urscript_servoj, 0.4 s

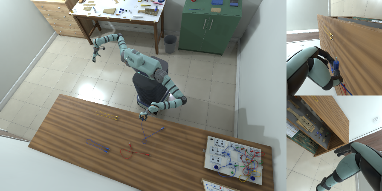R joints -62 56 98 122 132 -89 15, 244 -551 191, -1 -15 -99, 100 -1 -1, 81, tips 13 -10 103, 18 89 104, 3 90 105. L joints 34 75 -4 122 88 -62 -28, 562 285 87, 67 18 -72, -26 97 0, 3, tips 15 -28 91, 17 -47 92, 6 -38 53. Torso joints 119. Base. Camera 827 680 1446, -32 -35 -88, -55 82 -13
servoj([-1.0741, 0.9793, 1.7176, 2.1279, 2.2979, -1.5465, 0.2577]) # right
rq_move(0) # right
set_thumb([0.013, -0.010, 0.103]) # right
set_index([0.018, 0.089, 0.104]) # right
set_middle([0.003, 0.090, 0.105]) # right
servoj([0.5854, 1.3058, -0.0698, 2.1316, 1.5445, -1.0885, -0.4883]) # left
rq_move(247) # left
set_thumb([0.015, -0.028, 0.091]) # left
set_index([0.017, -0.047, 0.092]) # left
set_middle([0.006, -0.038, 0.053]) # left
set_torso([0.119])
set_base([0.000, 0.000, 0.0000])

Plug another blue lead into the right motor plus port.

servoj([-1.0730, 0.9807, 1.7129, 2.1296, 2.2930, -1.5442, 0.2588]) # right
servoj([0.5353, 1.3102, -0.0690, 2.2183, 1.1845, -1.2880, 0.0922]) # left
rq_move(255) # left
set_thumb([0.018, -0.042, 0.083]) # left
set_index([0.019, -0.034, 0.083]) # left
set_torso([0.120])
